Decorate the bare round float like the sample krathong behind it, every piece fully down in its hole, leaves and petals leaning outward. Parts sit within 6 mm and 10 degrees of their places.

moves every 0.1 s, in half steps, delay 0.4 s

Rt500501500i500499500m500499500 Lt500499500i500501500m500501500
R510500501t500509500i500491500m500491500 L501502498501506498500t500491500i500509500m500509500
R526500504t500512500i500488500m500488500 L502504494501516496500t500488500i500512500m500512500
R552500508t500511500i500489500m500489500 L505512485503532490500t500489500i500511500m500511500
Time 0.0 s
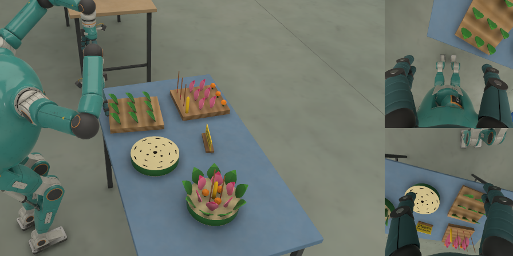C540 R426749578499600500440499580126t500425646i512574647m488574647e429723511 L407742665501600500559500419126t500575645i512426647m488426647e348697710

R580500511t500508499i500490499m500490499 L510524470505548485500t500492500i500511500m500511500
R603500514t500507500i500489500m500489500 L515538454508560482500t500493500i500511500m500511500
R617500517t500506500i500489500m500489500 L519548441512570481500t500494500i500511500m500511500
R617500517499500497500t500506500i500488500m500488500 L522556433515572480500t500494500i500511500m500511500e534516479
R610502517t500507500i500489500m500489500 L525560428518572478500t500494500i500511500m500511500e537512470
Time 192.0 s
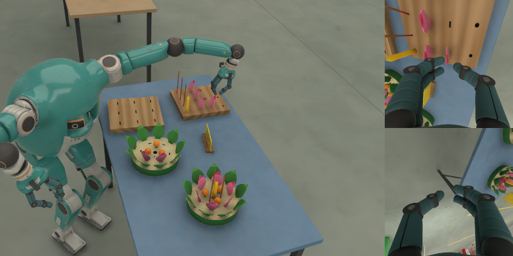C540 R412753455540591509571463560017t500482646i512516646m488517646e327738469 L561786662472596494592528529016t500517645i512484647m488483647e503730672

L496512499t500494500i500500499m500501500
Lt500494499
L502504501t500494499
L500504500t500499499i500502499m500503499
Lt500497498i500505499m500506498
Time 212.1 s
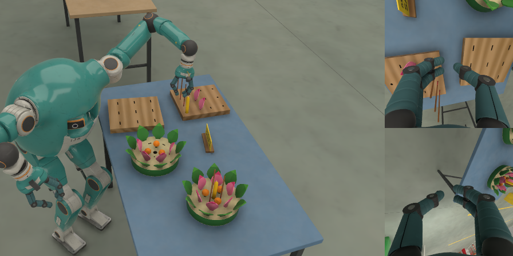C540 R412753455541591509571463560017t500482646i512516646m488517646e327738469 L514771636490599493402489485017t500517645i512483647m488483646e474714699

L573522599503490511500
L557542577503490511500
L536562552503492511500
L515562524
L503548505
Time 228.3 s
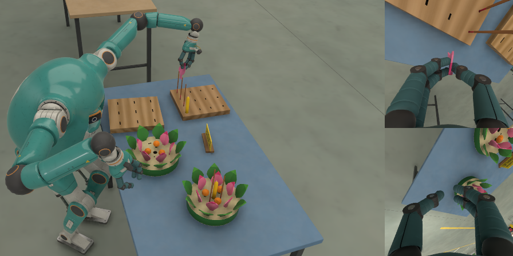C540 R473753480534591524542463583017t500482646i512516646m488517646e388737460 L518783717479596482427472438000t500510645i512496645m488497646e456726726

hold
hold
L500496500
L500482500
L500462500
L499432497502496501500
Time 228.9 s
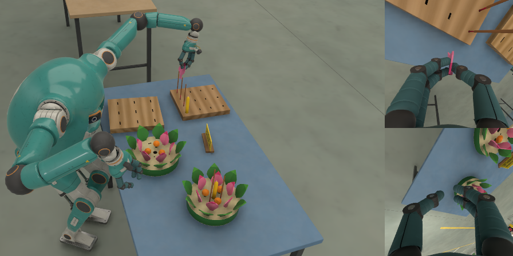C540 R472753479534591524542463583017t500482646i512516646m488517646e388738460 L518783717478596482426472439000t500510645i512496645m488497646e456726726

L498410493502494501500
L495428488502492501500
L494458486503492499500
L494474486503494499500
L496476486502494501500
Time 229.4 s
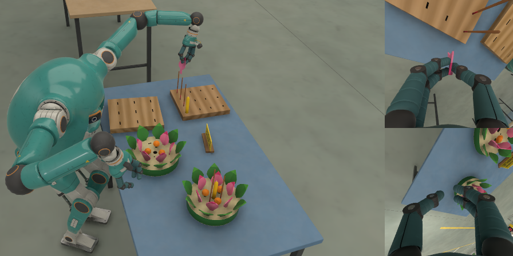C540 R473753479534591524542463583017t500482646i512516646m488517646e388738460 L518772716479596482428472437000t500510645i512496645m488497646e456725725

L497476484501494503500
L497476484502494501500
L494476486502494501500
L494474486502494501500
L489470463503488499500i500504499m500508496e494488498
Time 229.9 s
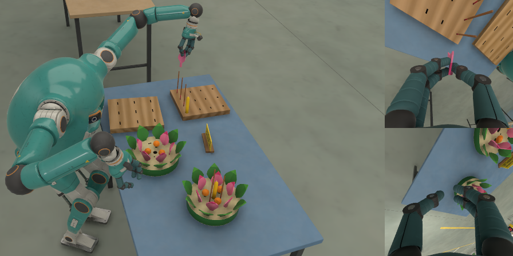C540 R472753479534591524542463583017t500482646i512516646m488517646e388738460 L516761713480596483432474432000t500510645i512496645m488497646e456723725

L477462421506476500500e487484500
L466464390507468498500e489486501
L464480379507468498500e498494499
L464494379506468500500e511498493
L464504379506470502500
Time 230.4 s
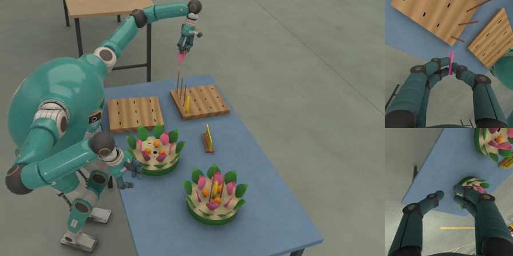C540 R473753479534591524542463583017t500482646i512516646m488517646e388738460 L514754705482597483439476425000t500510645i512495645m488497646e455722725

L462510376504470499500
L462516376504470499500
L464520377504472499500
L464524377503472499500
L465526380503472499500e568506446
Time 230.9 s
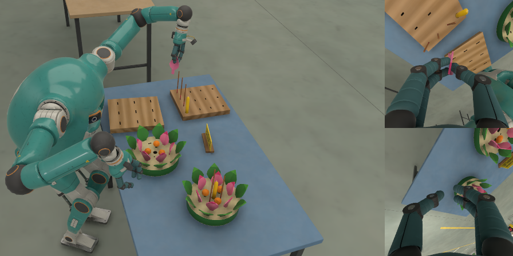C540 R473753479534591524542463583017t500482646i512516646m488517646e388737460 L505751672488598486462483409000t500510645i512495646m488497646e457721723

L465528381503470499500
L465530381503470499500
L465532381503470499500i500506497
L467534382503470497500
L467538382503470497500e561502389
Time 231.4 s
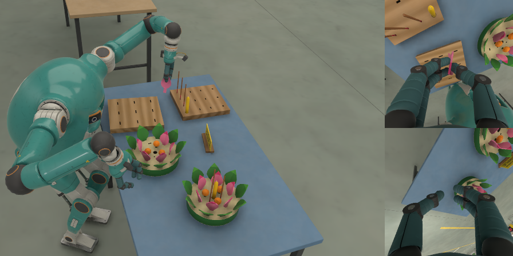C540 R473753479534591524542463583017t500482646i512516646m488517646e388737460 L496757639494599488487488402000t500510645i512495646m488497646e473723713

L466540384501468496500e549498381
L465544386501466496500e539502378
L469550395501464496500e529506385
L474556412501464496500
L482556439499472496500
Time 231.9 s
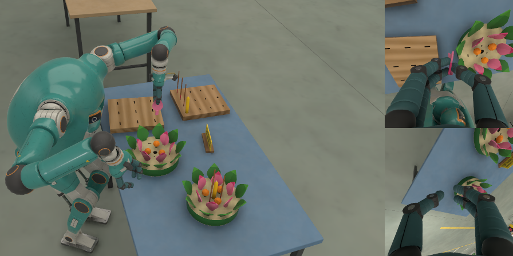C540 R473753479534591524542463583017t500482646i512516646m488517646e388737460 L487766606499600490514491401000t500510645i512496645m488497646e493725687

L491548470499484497500
L498530493
L500514500
hold
hold
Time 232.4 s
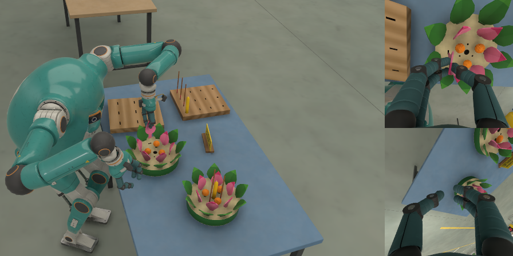C540 R472753479534591524542463583017t500482646i512516646m488517646e388737460 L480780583506600493541491409000t500510645i512496645m488497646e500727659

hold
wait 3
L501506504
L501512509
L502518507
L501520503
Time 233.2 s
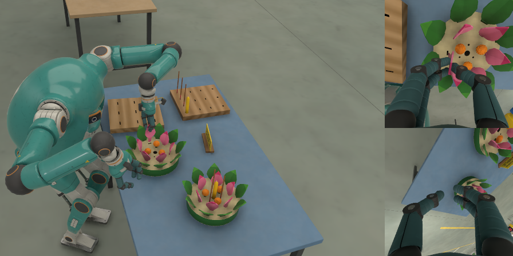C540 R473753479534591524542463583017t500482646i512516646m488517646e388738460 L480783582506600492542491410000t500510645i512496645m488497646e500730657

L500520500
L498518499
L500512500
hold
hold
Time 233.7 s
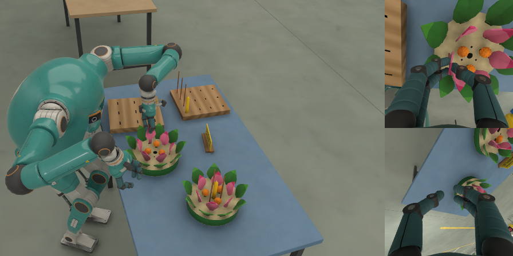C540 R473753479534591524542463583017t500482646i512516646m488517646e388738460 L481787584506600492542491410000t500510645i512496645m488497646e501732659

hold
L497504503
L496506505
L496510505
L496512505
L499518502
